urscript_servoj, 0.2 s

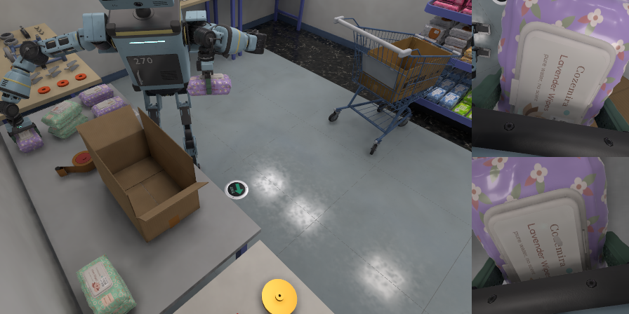R joints 64 84 -87 62 107 -52 -62, 293 -728 21, 1 -2 -100, 56 -83 2, 98. L joints 112 58 -70 115 94 -105 -33, 442 285 383, 17 0 -99, 99 0 17, 97. Torso joints 471. Base. Camera 1550 302 1098, -68 6 -73, 10 100 -1
servoj([1.1225, 1.4739, -1.5237, 1.0845, 1.8746, -0.9004, -1.0842]) # right
rq_move(29) # right
servoj([1.9547, 1.0096, -1.2144, 2.0102, 1.6434, -1.8364, -0.5726]) # left
rq_move(31) # left
set_torso([0.471])
set_base([0.000, 0.000, 0.0000])

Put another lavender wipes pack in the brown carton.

servoj([1.1437, 1.5125, -1.5042, 1.1363, 1.8405, -0.9366, -1.0539]) # right
rq_move(37) # right
servoj([1.9567, 1.0115, -1.2126, 2.0114, 1.6458, -1.8383, -0.5728]) # left
rq_move(40) # left
set_base([0.000, 0.000, 0.0002])
